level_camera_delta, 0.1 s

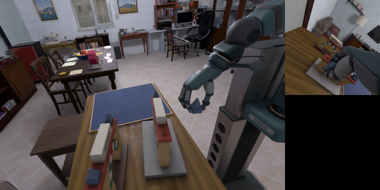R 147 286 358, 1 100 -8, -100 0 -5, 25, tips 16 25 125, 21 65 126, 4 65 125. Base. Camera 589, -5 53 85, 100 9 0

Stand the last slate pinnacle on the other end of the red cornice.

R495500499500500500485t501513497i500491497m501496499 B500500500
